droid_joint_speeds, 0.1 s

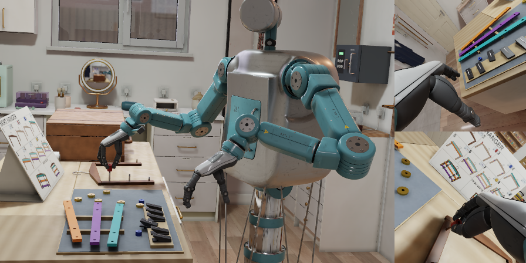R joints 6 41 -5 109 25 -71 33, 458 -385 75, 2 3 -100, 97 -26 1, 9, tips 15 35 124, 24 57 126, 6 60 125. L joints 3 57 -16 135 28 -76 46, 380 291 125, 0 0 -100, -100 0 0, 96, tips 15 12 123, 21 -106 124, 4 -106 125. Torso joints 409. Base. Camera 1002 1556 530, -41 -90 -15, -91 41 5

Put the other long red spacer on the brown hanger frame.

[-0.01, -0.01, -0.01, -0.03, -0.01, 0.03, -0.01, 1.00, 0.000, 0.000, 0.000, 0.000, 0.000, 0.000, 0.000, 0.000, 0.000, 0.00, 0.00, 0.00, 0.00, 0.00, 0.00, 0.00, 0.00, 0.000, 0.000, 0.000, 0.000, 0.000, 0.000, 0.000, 0.000, 0.000, 0.000, 0.000, 0.000, 0.00]
